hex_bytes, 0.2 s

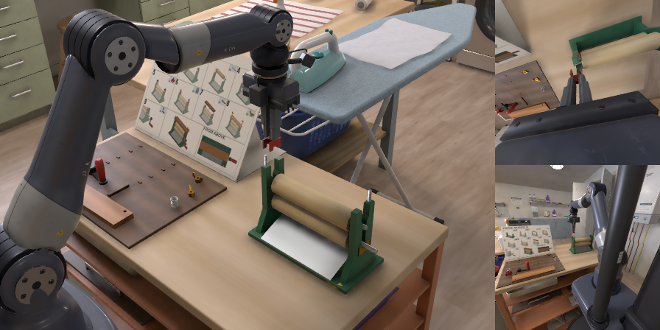R 24 612 1061, 0 100 0, 71 0 -70, 9. Base. Camera 860, -2 55 84, 100 4 0

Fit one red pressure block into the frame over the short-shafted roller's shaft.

80C7FA8267EB810800FF2800800800
